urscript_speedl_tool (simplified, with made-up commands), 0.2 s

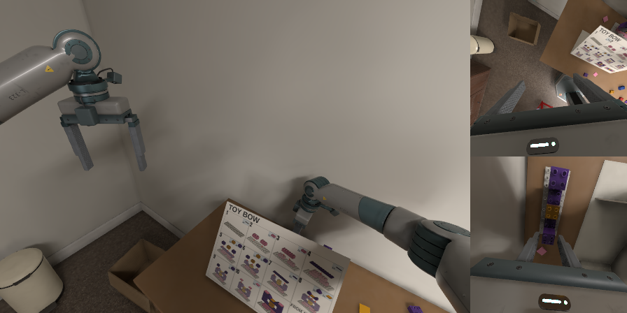R 248 716 600, -12 99 9, -57 0 -82, 48. L -303 289 456, 0 100 0, 100 0 -2, 128. Base. Camera 1568, 0 50 86, 100 0 0

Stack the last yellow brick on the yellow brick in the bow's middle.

right: speedl(in_tool([0.057, 0.005, -0.100, -0.04, -0.04, -0.17]), a=5)
right: rq_move(159)
left: speedl(in_tool([0.000, 0.000, 0.000, 0.00, 0.00, 0.00]), a=5)
left: rq_move(0)
set_base([0.000, 0.000, 0.00])
